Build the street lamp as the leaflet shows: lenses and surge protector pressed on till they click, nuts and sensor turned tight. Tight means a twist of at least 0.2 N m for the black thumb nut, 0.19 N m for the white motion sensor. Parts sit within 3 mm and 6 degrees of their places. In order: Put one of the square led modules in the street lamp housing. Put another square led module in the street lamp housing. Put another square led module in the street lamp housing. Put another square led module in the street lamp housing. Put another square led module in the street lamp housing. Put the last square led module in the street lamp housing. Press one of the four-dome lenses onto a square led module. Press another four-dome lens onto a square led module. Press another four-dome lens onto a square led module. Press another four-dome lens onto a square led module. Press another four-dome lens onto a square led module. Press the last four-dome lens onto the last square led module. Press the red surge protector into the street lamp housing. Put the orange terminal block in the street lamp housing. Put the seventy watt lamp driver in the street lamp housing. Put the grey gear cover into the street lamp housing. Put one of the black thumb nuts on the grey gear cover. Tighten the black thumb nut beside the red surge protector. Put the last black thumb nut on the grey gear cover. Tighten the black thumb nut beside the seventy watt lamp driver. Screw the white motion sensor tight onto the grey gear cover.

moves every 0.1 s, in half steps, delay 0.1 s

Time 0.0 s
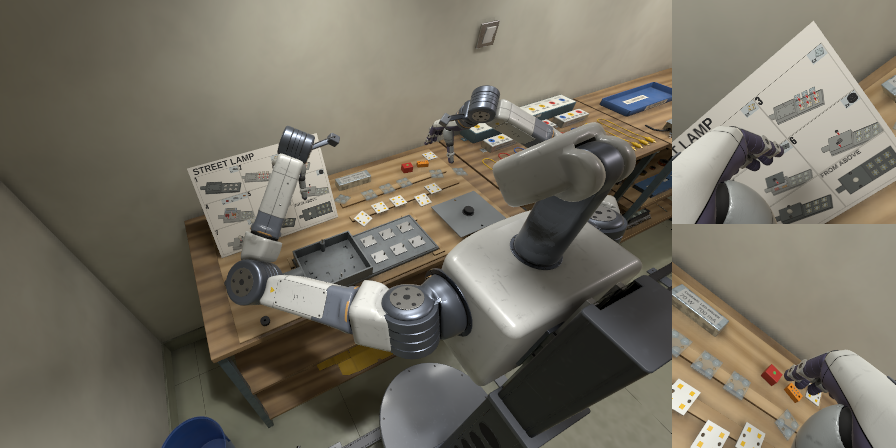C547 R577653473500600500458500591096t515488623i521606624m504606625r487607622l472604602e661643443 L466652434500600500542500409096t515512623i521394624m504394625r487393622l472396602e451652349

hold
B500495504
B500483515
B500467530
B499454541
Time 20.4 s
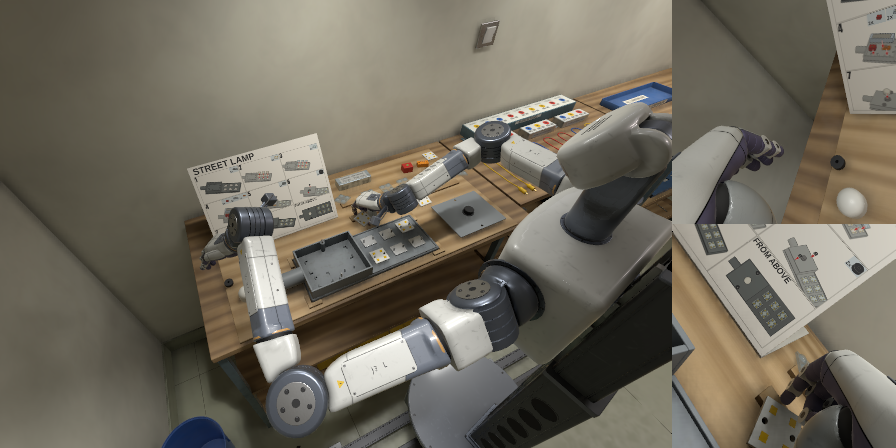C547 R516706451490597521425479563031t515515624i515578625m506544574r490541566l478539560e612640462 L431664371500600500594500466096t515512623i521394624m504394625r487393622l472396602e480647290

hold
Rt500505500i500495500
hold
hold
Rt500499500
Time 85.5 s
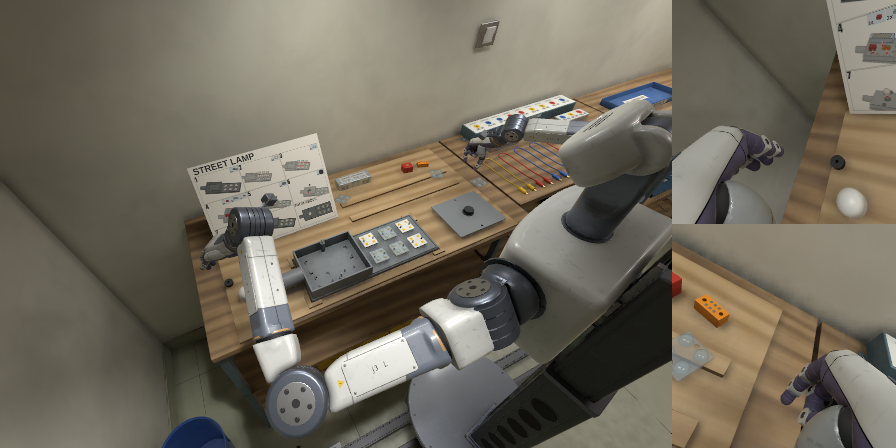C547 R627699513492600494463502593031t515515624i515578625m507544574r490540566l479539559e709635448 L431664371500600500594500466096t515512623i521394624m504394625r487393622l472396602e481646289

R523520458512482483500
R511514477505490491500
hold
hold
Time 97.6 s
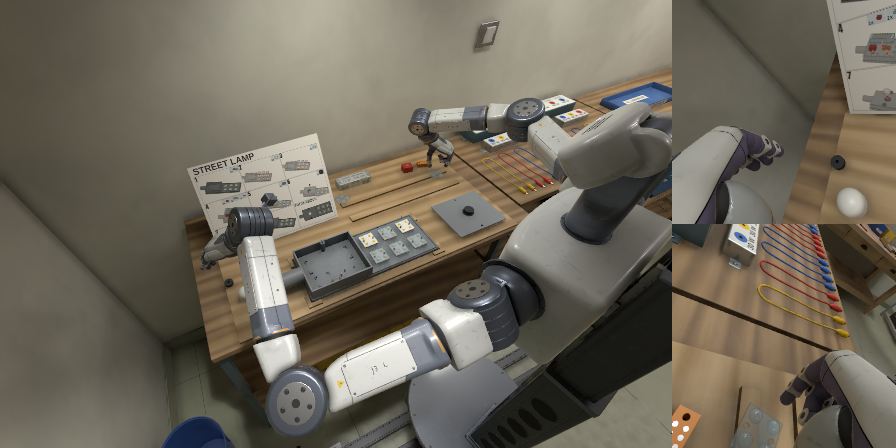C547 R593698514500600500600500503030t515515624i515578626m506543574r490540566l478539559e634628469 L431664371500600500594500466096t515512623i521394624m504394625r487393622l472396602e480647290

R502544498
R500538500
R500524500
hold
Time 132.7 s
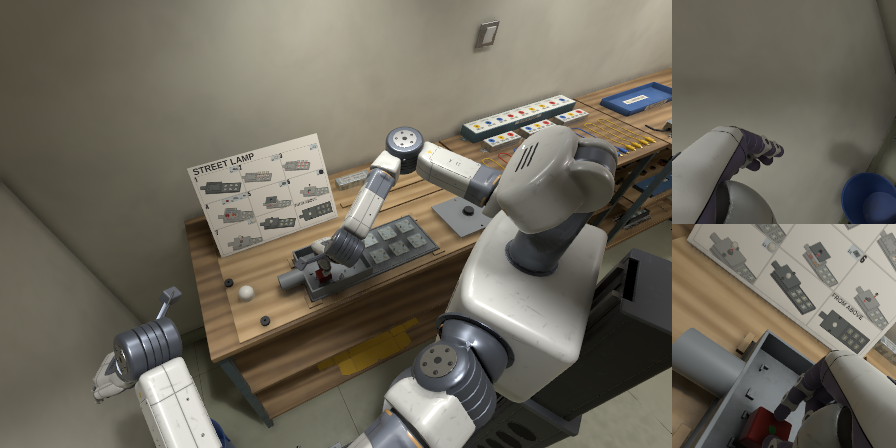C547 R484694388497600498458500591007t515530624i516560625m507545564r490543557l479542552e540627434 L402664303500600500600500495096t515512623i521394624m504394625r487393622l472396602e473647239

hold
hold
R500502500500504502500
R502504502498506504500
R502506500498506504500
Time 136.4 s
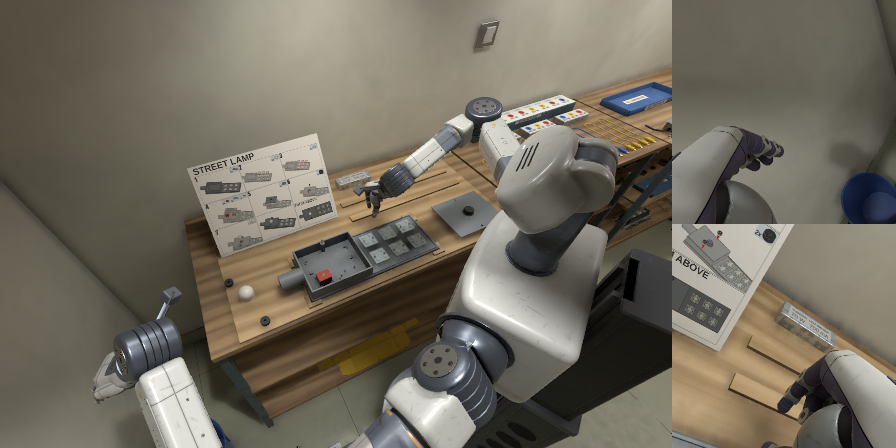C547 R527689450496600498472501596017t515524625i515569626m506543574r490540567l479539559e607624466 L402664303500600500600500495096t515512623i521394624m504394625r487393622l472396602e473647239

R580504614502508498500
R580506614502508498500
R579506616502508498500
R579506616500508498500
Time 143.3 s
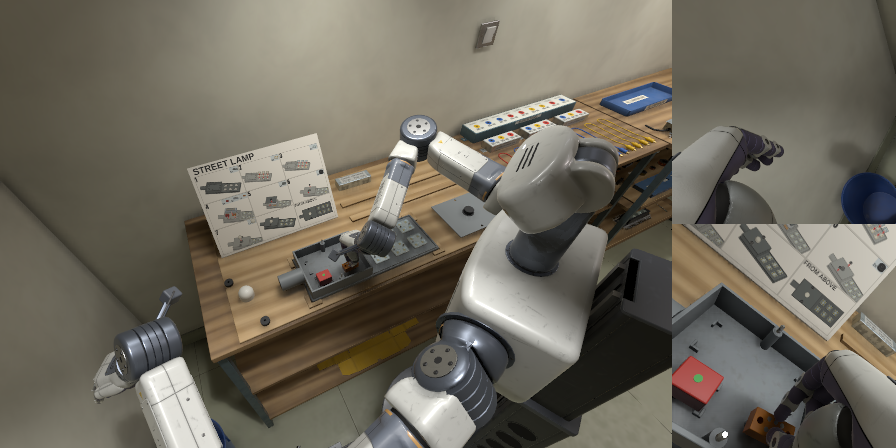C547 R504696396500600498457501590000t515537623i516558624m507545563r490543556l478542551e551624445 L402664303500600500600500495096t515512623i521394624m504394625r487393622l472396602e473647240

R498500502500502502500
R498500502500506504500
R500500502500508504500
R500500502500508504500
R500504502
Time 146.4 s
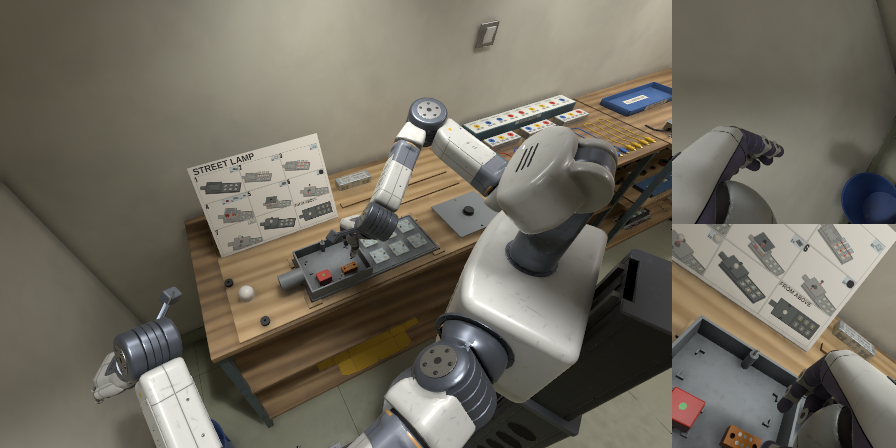C547 R503681397496600498462500592015t515525624i515569626m507543574r490540566l479539560e554612444 L402664303500600500600500495096t515512623i521394624m504394625r487393622l472396602e473647240

Rt500491502i501511502m499501512
Rt500478502i503523502m498511532
Rt500469499i506531499m498539546
Rt500471497i506525497m500559538
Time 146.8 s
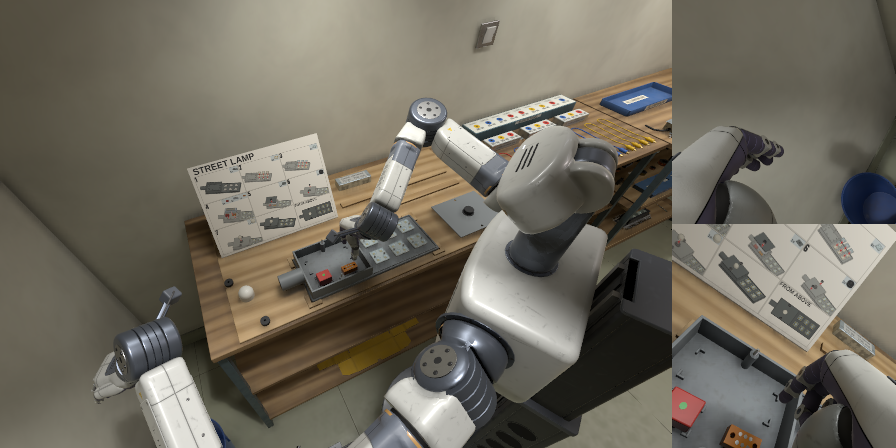C547 R503681397496600498462500592051t515506626i518591628m505554607r490540566l479539560e554612444 L402664303500600500600500495096t515512623i521394624m504394625r487393622l472396602e473647240

Ri506515497m502547518
Ri503506498m502528502
Rm501511499
hold
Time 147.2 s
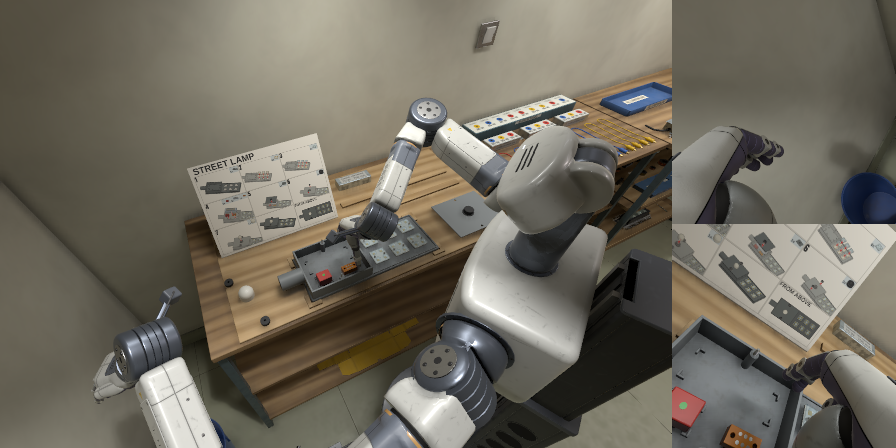C547 R503681397496600498462500592096t515488623i524606624m506604625r490540566l479539560e554612444 L402664303500600500600500495096t515512623i521394624m504394625r487393622l472396602e473647240

R500500502t500506501i500496501m500495500
R502502518t500517501i500484501m500488500
R503504543t500516501m500488500
R507508575t500513500i500488500m500487500
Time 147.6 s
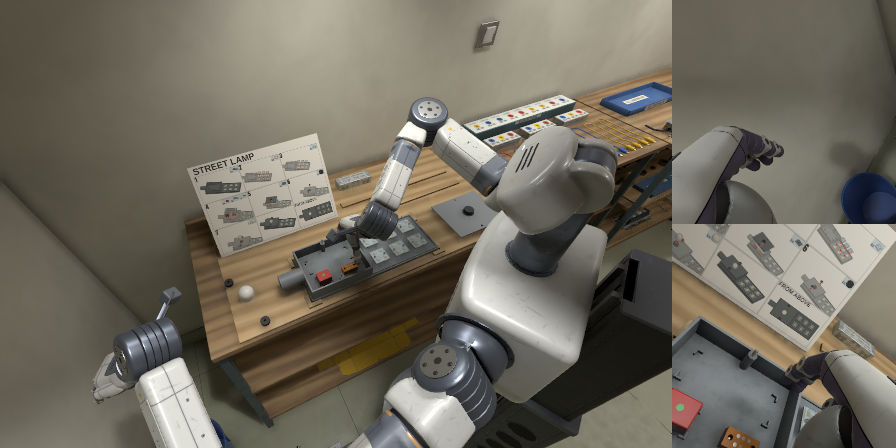C547 R503681400496600498462500592077t515502624i523592625m506595625r490540566l479539560e556613446 L402664303500600500600500495096t515512623i521394624m504394625r487393622l472396602e473647240

R512510602m500488500
R514512620500500498500t500506500i500494500m500495500
R514514626i500495500m500495500
R513516628t500502500i500499500m500499500
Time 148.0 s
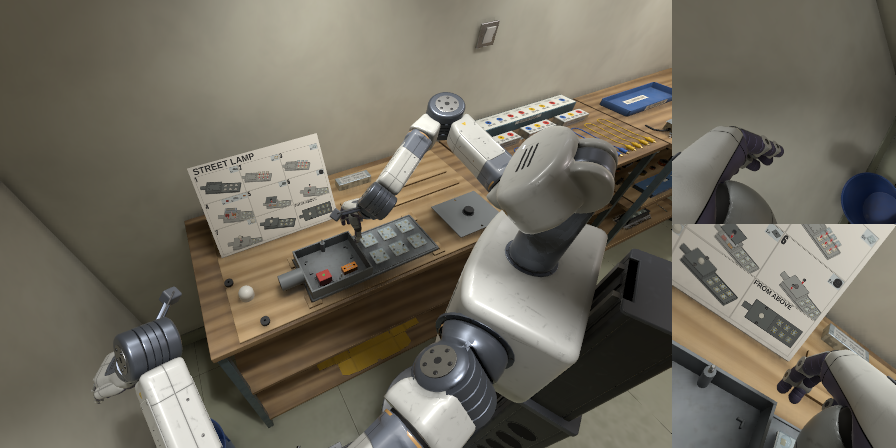C547 R506684422497600498462501592061t515509624i523585625m506585625r490540566l479539560e573615457 L402664303500600500600500495096t515512623i521394624m504394625r487393622l472396602e473647240

R514516626t500507500i500498500m500496500r500500499l500500499
R513516628502500498500t500502500m500499500r499500500l500501500e583514528
R513514628t500508500i500494500m500496500r500500498l500500499e578510521
R513514630t500497500i500499500m500501500r500500501l500500501e573512516
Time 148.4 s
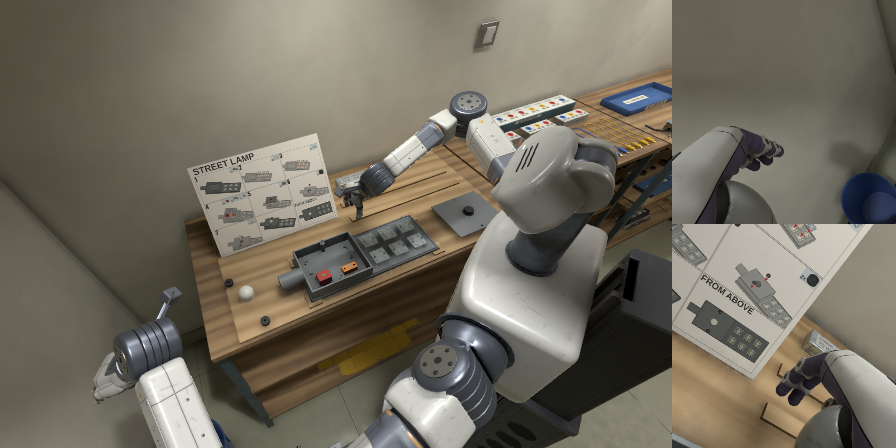C547 R508687447498600498461501592053t515514624i523582625m506582625r490540566l479539559e590618463 L402664303500600500600500495096t515512623i521394624m504394625r487393622l472396602e473647240

R513516628t500497500m500501500e565518513
R513518628502500498500r500500501e549514508
R514518626
R514516626
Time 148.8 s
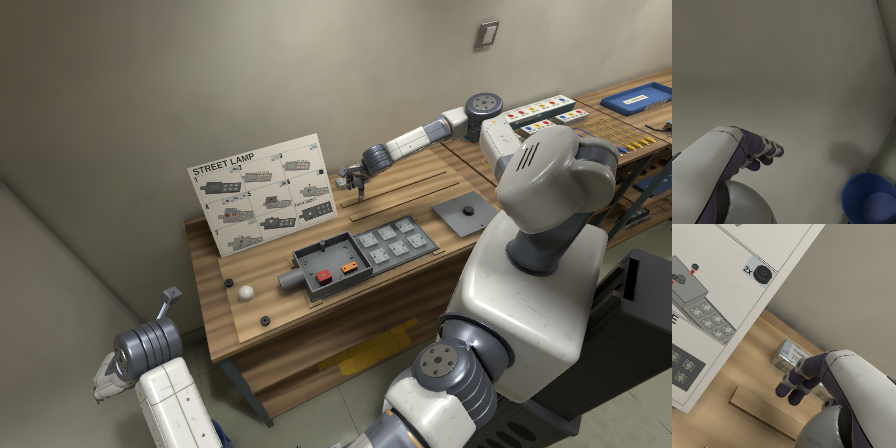C547 R511690472499600499461501592056t515511624i523582625m506583625r490540566l479539560e601621465 L402664303500600500600500495096t515512623i521394624m504394625r487393622l472396602e473647240

R514516626
R514518622502500498500
R513518618
R509520598
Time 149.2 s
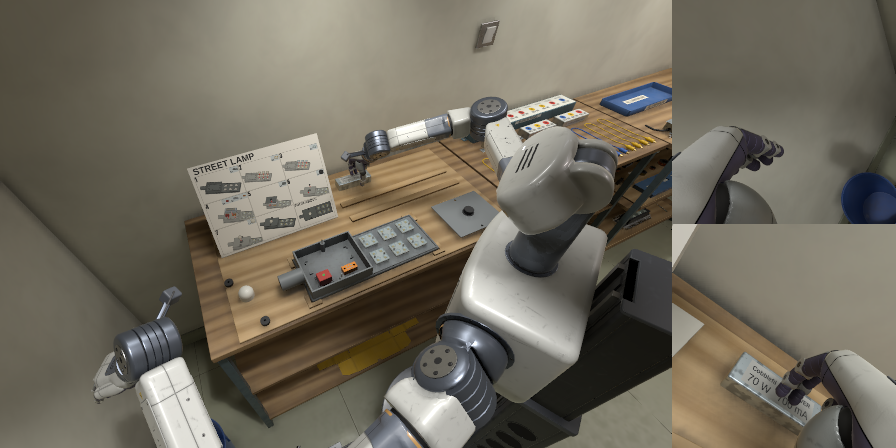C547 R514694497501600499461501592057t515511624i523583625m506583625r490540566l479539560e604624466 L402664303500600500600500495096t515512623i521394624m504394625r487393622l472396602e473647240

R506516571
R504512537
hold
R500500502
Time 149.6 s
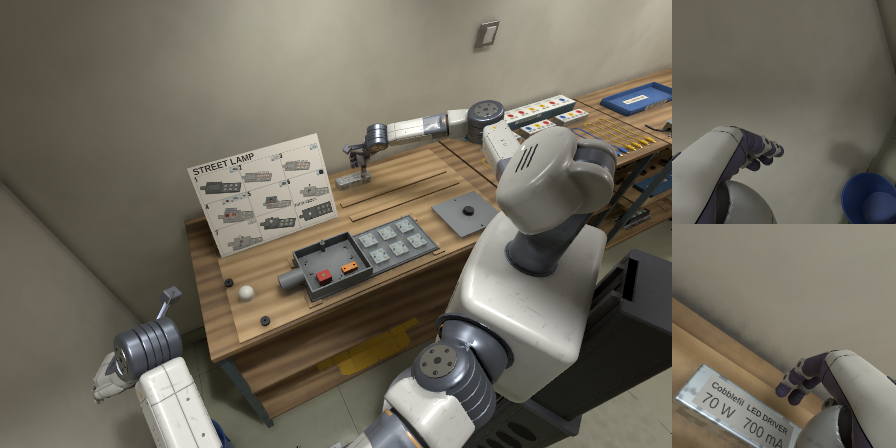C547 R515696507500600499461501592057t515511624i523583625m506583625r490540566l479539560e604626466 L402664303500600500600500495096t515512623i521394624m504394625r487393622l472396602e473647240

hold
hold
R498518502
R498536504
R498546502
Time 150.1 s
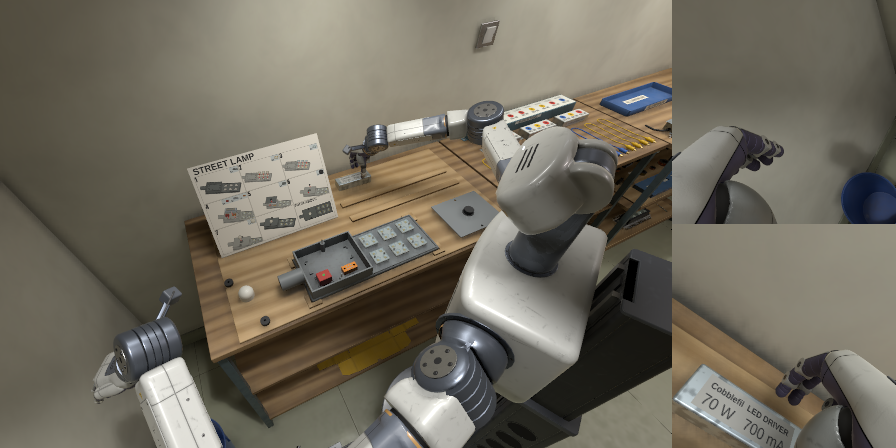C547 R515699507500600500461500592057t515511624i523583625m506583625r490540566l479539560e603628466 L402664303500600500600500495096t515512623i521394624m504394625r487393622l472396602e473647240

R498538502
R500524500
hold
hold
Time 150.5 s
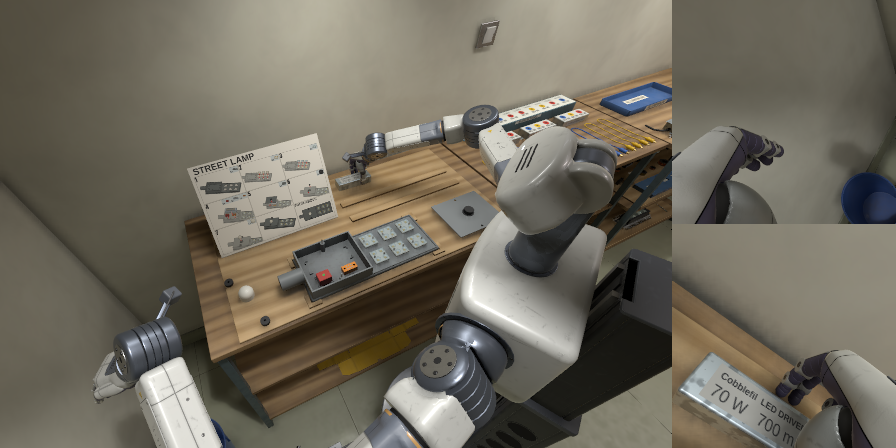C547 R515704507500600500461500592057t515511624i523583625m506583625r490540566l479539560e602630466 L402664303500600500600500495096t515512623i521394624m504394625r487393622l472396602e473647240

R500500500
hold
Rt500506500i500495500m500495500
hold
Ri500495500m500495500
Rt500504500i500495500m500495500
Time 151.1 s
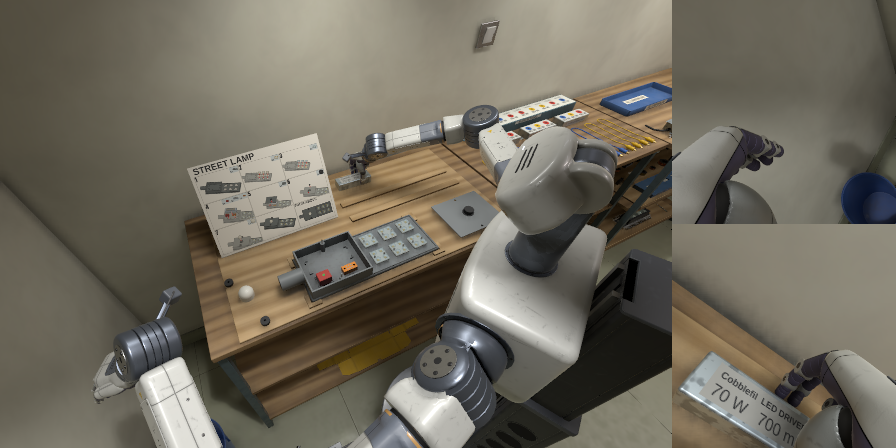C547 R515705507500600500461500592048t515516624i523578625m506579625r490540566l479539560e602630466 L402664303500600500600500495096t515512623i521394624m504394625r487393622l472396602e473647240

Rt500504500i500495500m500495500
Ri500495500m500495500
Rt500503500i500498500m500498500
Rt501515497i499494499m500494498r500501498l500500498
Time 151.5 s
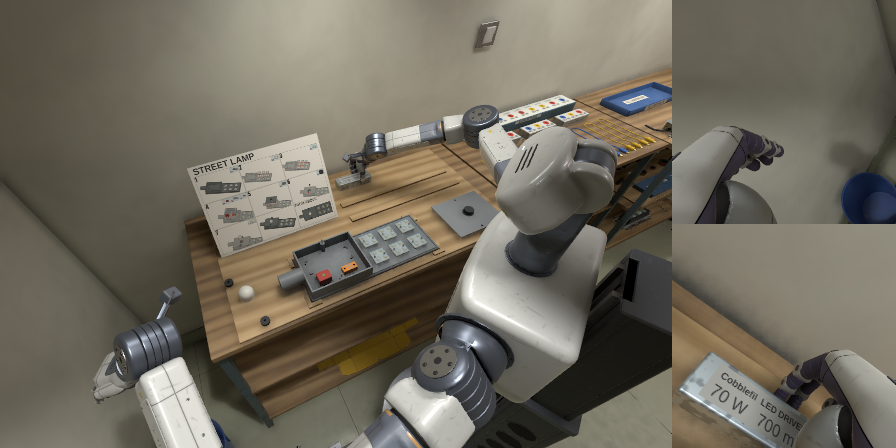C547 R515704507500600500461500592042t515517625i524575626m506575626r490540566l479539560e602630466 L402664303500600500600500495096t515512623i521394624m504394625r487393622l472396602e473647240

Rt502526494i499489498m500490497r500500497l501500497
Rt502529492i499487497m500488496r500500497
Rt502529492i499485497m500486496r500500497l501501497
Rm499485496r500500497
Rr500500497l500500498
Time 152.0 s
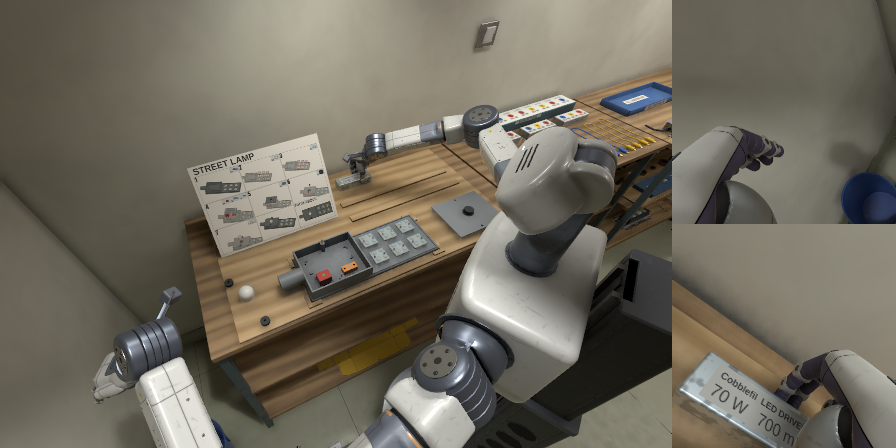C547 R515705507500600500461500592039t515520624i524574625m507574625r490540562l479540556e602630466 L402664303500600500600500495096t515512623i521394624m504394625r487393622l472396602e473647240

Rt503529492r500500497l500500498
hold
R500496500r500501497l500501498
R500484500e500488500
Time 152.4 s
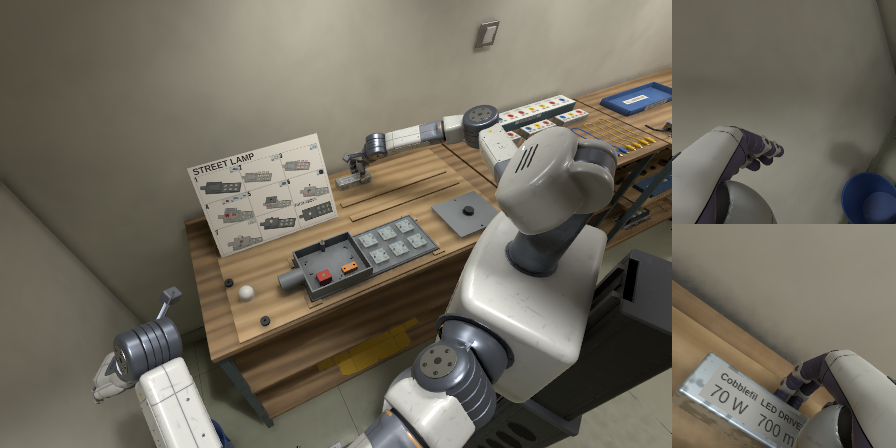C547 R515704507500600500461500592039t515519624i524574625m506574625r490540559l479540554e602630466 L402664303500600500600500495096t515512623i521394624m504394625r487393622l472396602e473647240

R503466494e510480499
R508454479r499501498l500501498e522474499
R515448457
R522444434500498502500
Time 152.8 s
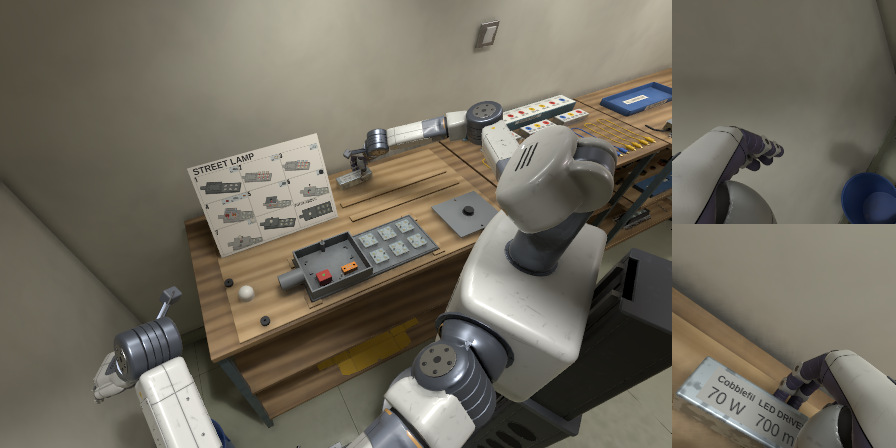C547 R516697503500600500461500592039t515519624i524574626m506574625r490541556l478541551e605626466 L402664303500600500600500495096t515512623i521394624m504394625r487393622l472396602e473647240

R527442419r500502499
R529444409
R525446404498500502500
R519448402498500504500
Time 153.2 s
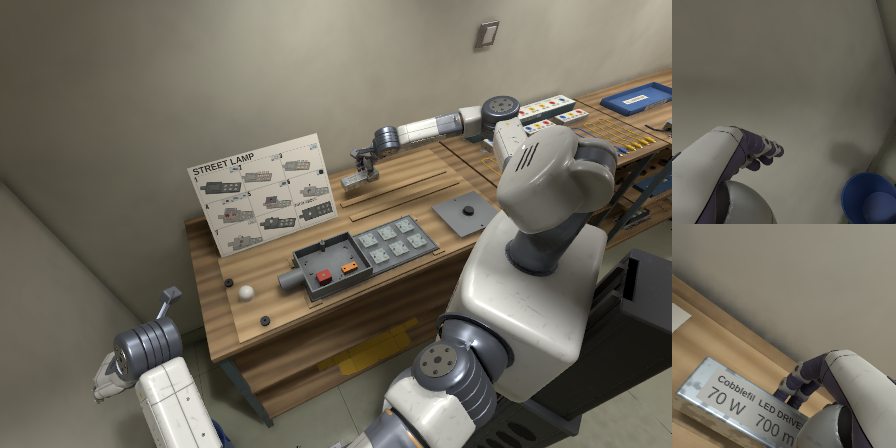C547 R521687486499600500460500592039t515519624i524574626m506574625r490543556l478542551e614622465 L402664303500600500600500495096t515512623i521394624m504394625r487393622l472396602e473647240

R515450401
R510452398498498502500
R504454398498498502500
R496458395496498502500e476472497
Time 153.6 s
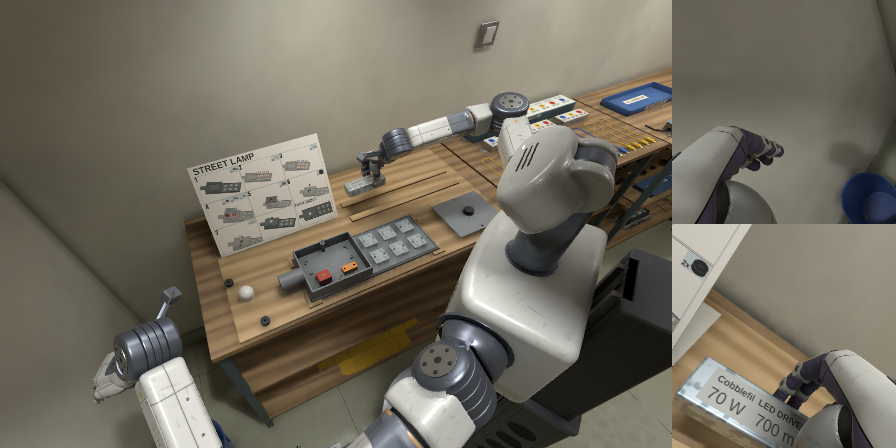C547 R524678467497600499460499592039t515519624i524574626m506574625r490543556l478542551e616619465 L402664303500600500600500495096t515512623i521394624m504394625r487393622l472396602e473647240

R486462394e458466497
R478466395498500502500e440464495
R470470396498500502500e426464492
R461476399498498504500e417466486
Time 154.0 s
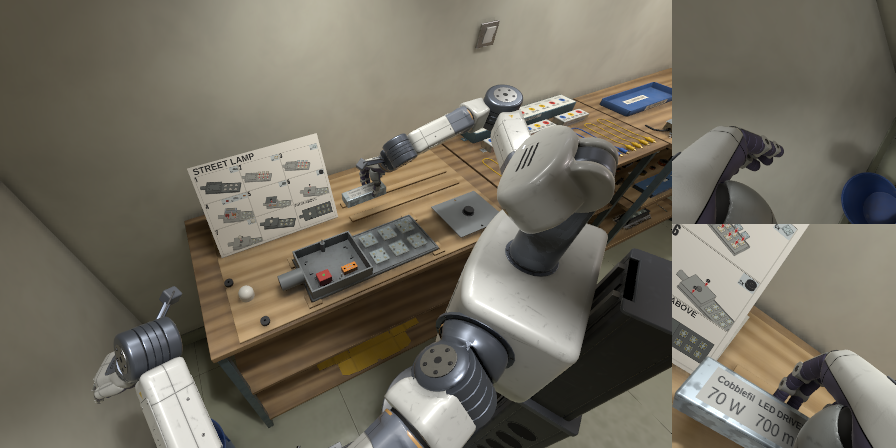C547 R520671447496600498460500592039t515519624i524574626m506574625r490543556l478542551e605613464 L402664303500600500600500495096t515512623i521394624m504394625r487393622l472396602e473647240

R453484400e404468481
R445494403498498502500e396474476
R440502409498500502500e393482472
R436516412498500504500e391494465
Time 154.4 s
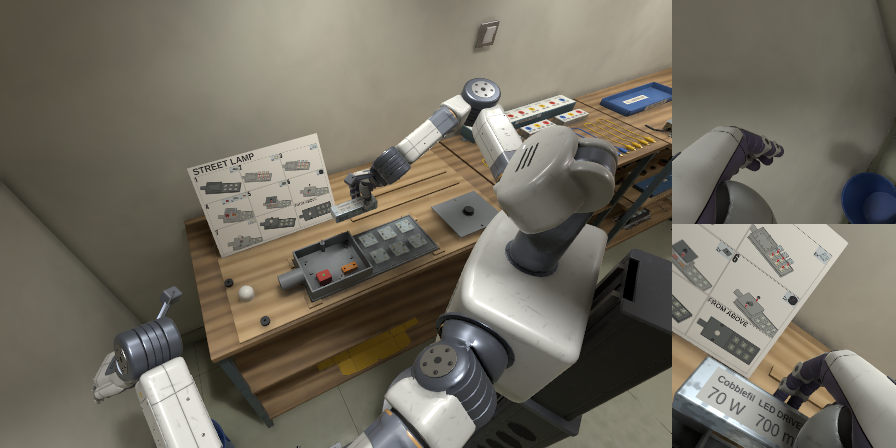C547 R510670428495600497459500591039t515519624i524574626m506574625r490543556l478542551e585607459 L402664303500600500600500495096t515512623i521394624m504394625r487393622l472396602e473647240

R435530418498500504500e394504462
R438550428
R444564441498498502500
R457578455498498504500
